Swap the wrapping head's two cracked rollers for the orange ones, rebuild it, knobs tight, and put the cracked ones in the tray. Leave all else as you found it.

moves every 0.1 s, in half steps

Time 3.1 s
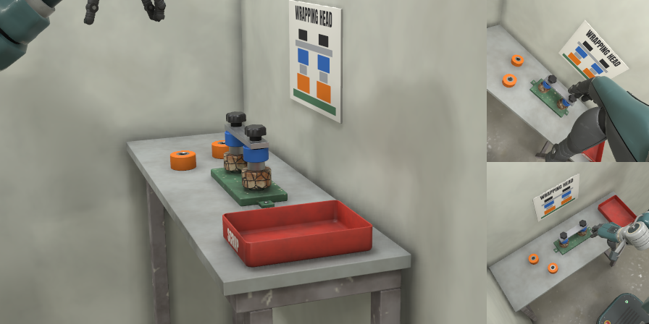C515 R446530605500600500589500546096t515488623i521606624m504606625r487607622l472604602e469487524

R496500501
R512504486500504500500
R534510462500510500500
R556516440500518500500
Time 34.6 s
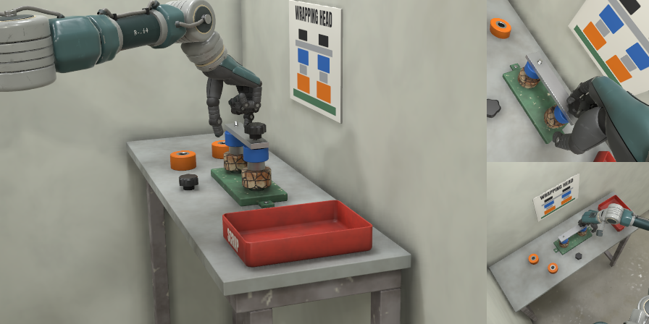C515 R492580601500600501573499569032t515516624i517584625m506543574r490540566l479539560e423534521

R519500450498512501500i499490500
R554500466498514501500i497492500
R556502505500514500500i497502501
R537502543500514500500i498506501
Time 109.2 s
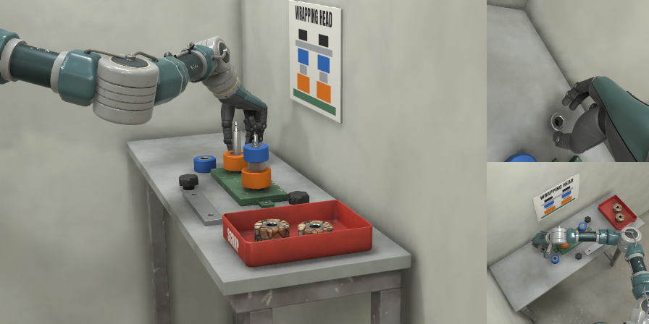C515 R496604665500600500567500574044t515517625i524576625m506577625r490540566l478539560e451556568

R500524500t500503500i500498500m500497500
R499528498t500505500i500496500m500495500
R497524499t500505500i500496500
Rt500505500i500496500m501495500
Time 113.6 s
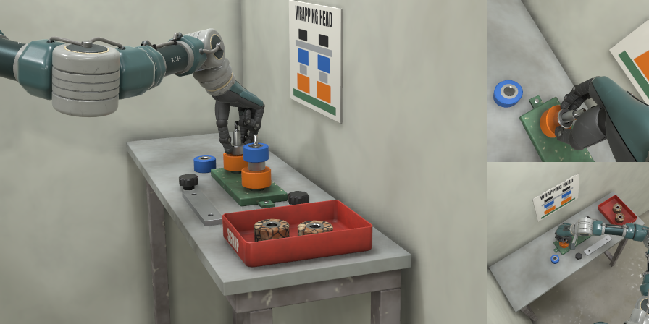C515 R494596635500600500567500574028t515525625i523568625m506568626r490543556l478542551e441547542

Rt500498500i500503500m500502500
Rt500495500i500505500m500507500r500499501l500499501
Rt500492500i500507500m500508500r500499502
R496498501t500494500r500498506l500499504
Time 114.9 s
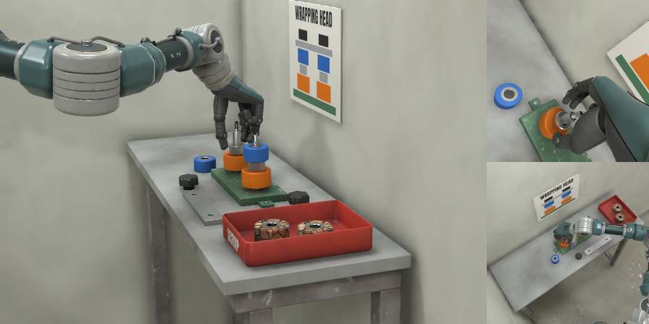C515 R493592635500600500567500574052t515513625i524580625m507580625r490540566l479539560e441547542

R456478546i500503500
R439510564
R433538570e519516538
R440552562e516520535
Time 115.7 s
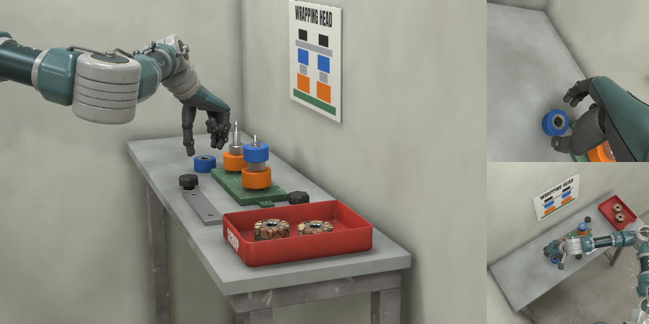C515 R476601653500600500567500574058t515510625i524583625m507583625r490540566l479539560e446553553

hold
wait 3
R501498497
hold
hold
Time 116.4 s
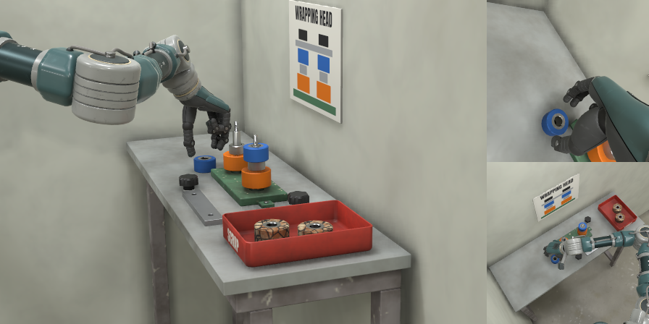C515 R477601653500600500567500574058t515510625i524583625m507583625r490540566l479539560e446553553

hold
R496512501
R496526501t500503500i500497500m500497500
R498532501t500505500i500495500m500495500
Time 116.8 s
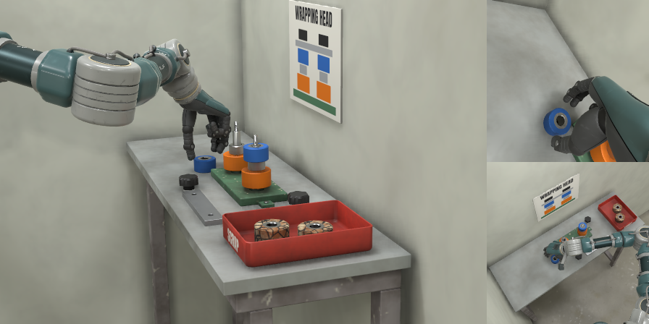C515 R477604653500600500567500574057t515511625i524583625m507583625r490540566l479539560e446554553

R497528499
R496516499499500498500t500504500i500495500m500495500
Rt500504500i500495500m500495500
R496500501t500504500i500495500m500495500
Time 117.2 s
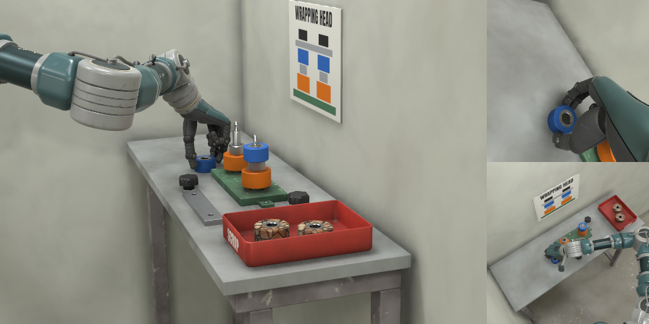C515 R477608653500600500567500574045t515516625i524576626m506576625r490540566l479539560e446555553

Rt500504500i500495500m500495500
Rt500499500i500495500m500495500
Rt500501500i500499500m500499500
Rt500509498i500497499m500498499r500500499l500501499
Rt501517497i499495499m500496498r500500497l500500498
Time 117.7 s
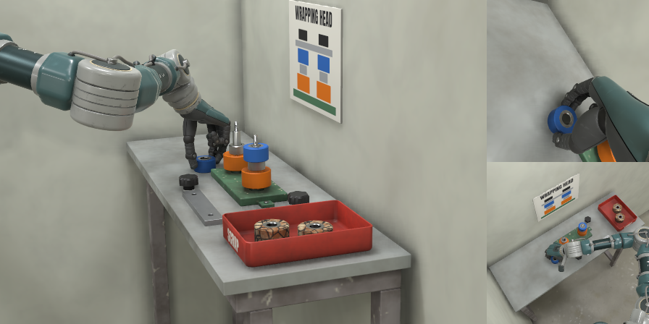C515 R477608653500600500567500574041t515516625i524572626m507573625r490540566l479539559e446555553

Rt501520496i499493498m500493498l501500497
R498498501t501515497m500493498r500500497l501500497
R498482501t501511499i499494499m499494499r500500497
R500452500t501511498r500500497l500500498
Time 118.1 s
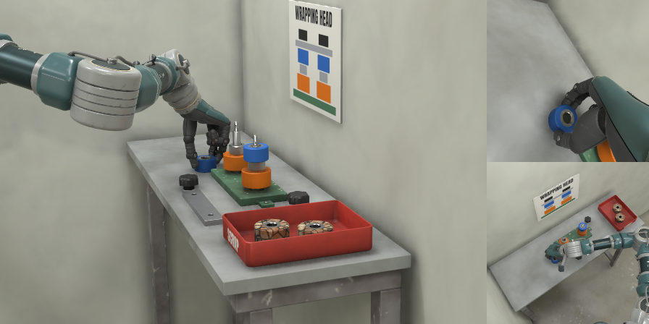C515 R477607653500600500567500574039t515519624i524572625m506573625r490540562l479539556e446555553

R503424495r500500497l500500498
R507406489t501512498r500500497l500500498
R517400480t501514498i500493499m500493498l500501498
R528404470t501516497i500492498r500501498l500501498
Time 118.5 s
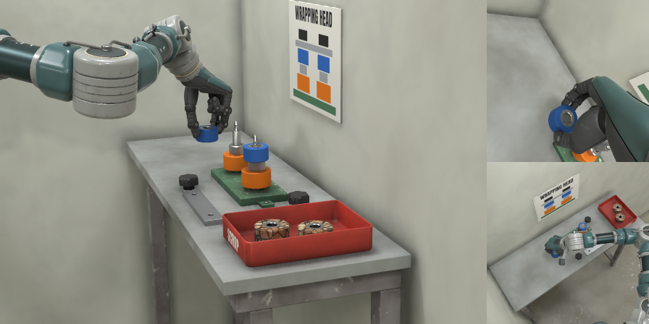C515 R479589651501600500567500574039t515519624i523572625m506573625r490540559l479539553e446549551

R540422455t501517497m500492497
R553442443r500501498l500501499
R554464440r499501499l500501499
R548486446
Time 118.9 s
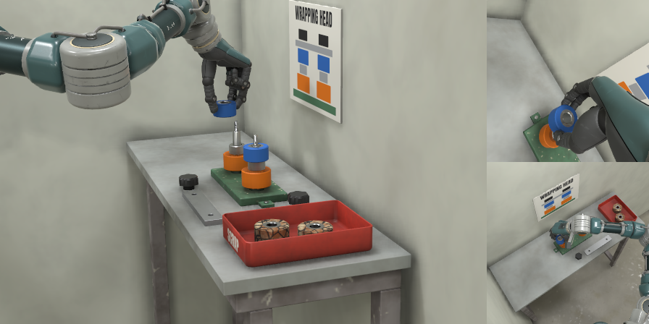C515 R489576639500600500567500574039t515519624i524572625m506573625r490541557l478541552e444544546

R531498465e489490480
R511500484t502517497r500502499l500501499
R499498498
hold
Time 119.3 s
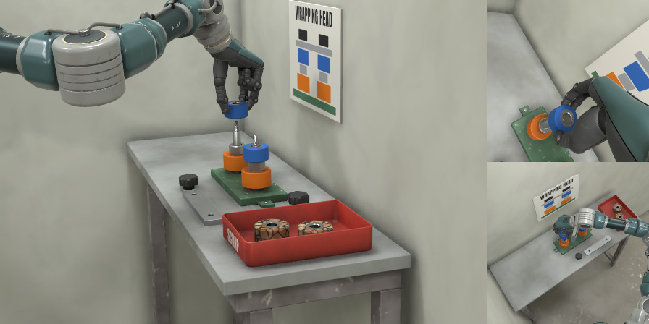C515 R494576635500600500567500574039t515519624i524572625m506572625r490543556l478542551e442543543

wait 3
R496498501
hold
hold
R496518501
R496538501
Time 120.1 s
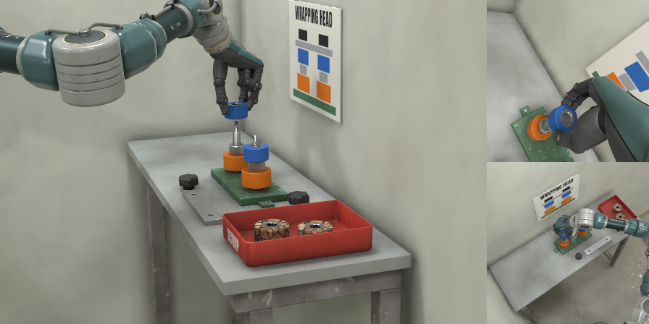C515 R494578635501600500567500574039t515519624i524572625m506572625r490543556l478542551e442543543

R497542499
R497534499
R496534499
R496536501t501513498i499494499m500495499
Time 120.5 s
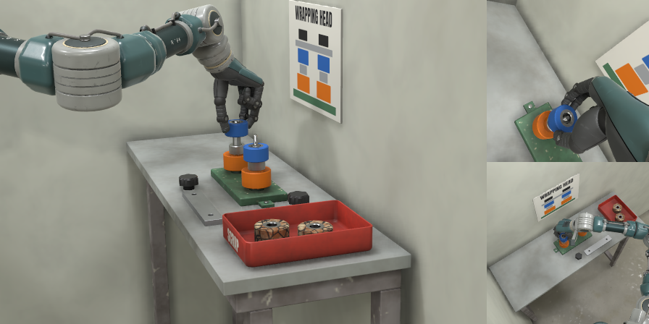C515 R494587635500600500567500574039t515519624i524572625m506572625r490543556l478542551e441545542

R498526501t500504500i500498500m500498500
R498514501t500499500i500501500m500501500
Rt500499500i500501500m500501500
Rt500499500i500502500m500502500
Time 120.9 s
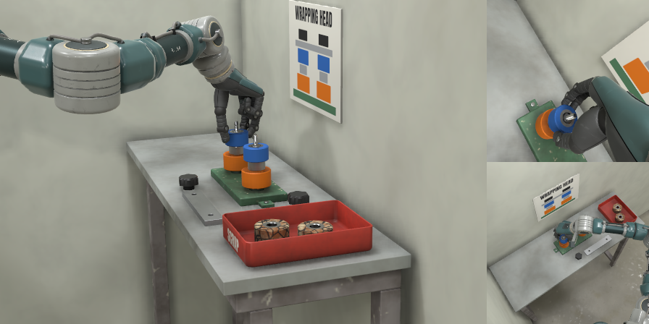C515 R494590635501600500567500574042t515517625i524574625m506574625r490543556l478542551e441546542

Rt500498500i500502500m500502500
Rt500495500i500506500m500506500r500499501l500499501
Rt500493500i500508500m500508500r500500503l501497503
Rt500495500i500507500r500499504l500499504
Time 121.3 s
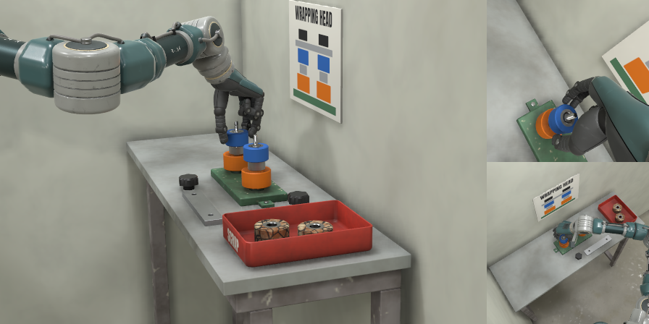C515 R494591635500600500567500574054t515511625i524580625m506581625r490542558l478540552e441546542

R496486501500502500500r500497504l501498504
R496456499500504500500r500498506l501499506
R492430490500508500500t500506500i500495500m500495500r500499506l501499505
R487420466500516500500t500506500
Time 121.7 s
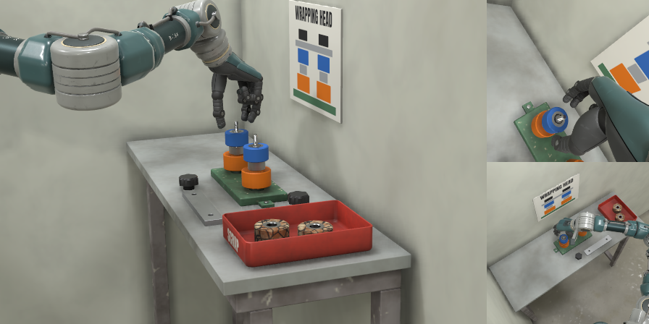C515 R493581633500600500571500571053t515513625i524580625m506580625r490540565l479539559e441544542

R479436442502522499500
R471474417502524499500t500503500i499499500m500499500
R466514404500524500500t500500499i500499500m500499500
R466540404500524500500t500503500i500498500m500498500
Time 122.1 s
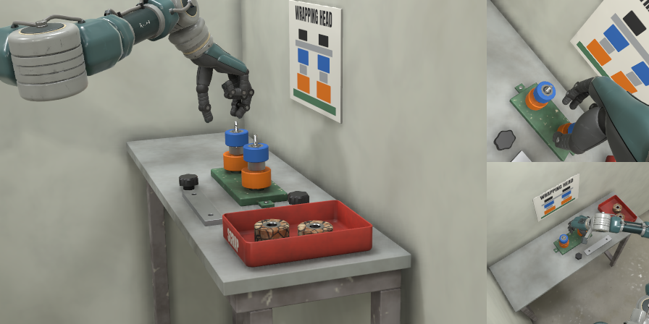C515 R487578615501600501582499557046t515516624i524578625m506578625r490540566l479539559e431538529

R469554411499524498500t499500500i500499500m500499500
R469562418499524498500t500500501
R471570423500524500500t500499500i500501500
R474578428502526499500e453474471
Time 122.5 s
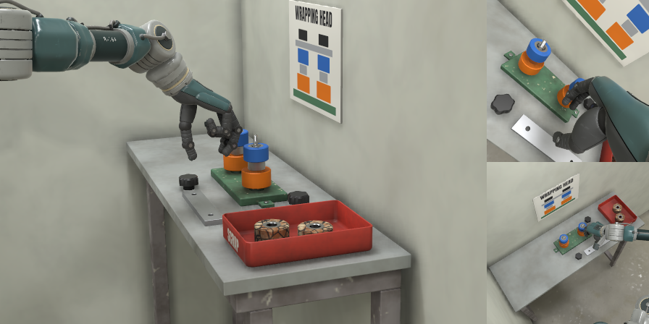C515 R481592598502600501591498541045t515516625i524577625m506577625r490540566l479539559e417531517

R478580440501524497500e466486480
R484572459499520498500
R491556478500514500500
R494530494
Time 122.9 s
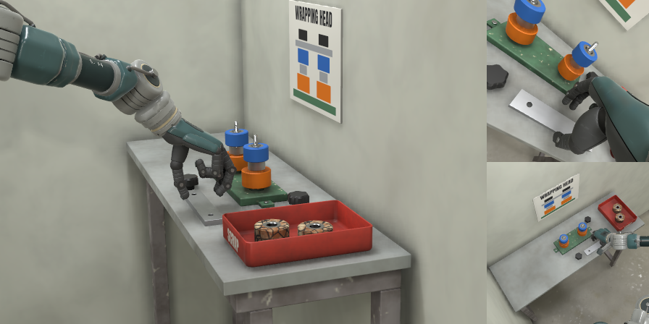C515 R479606590502600502596497529046t515516624i524577625m506577625r490540566l479539559e413529515

hold
hold
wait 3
R500498500
hold
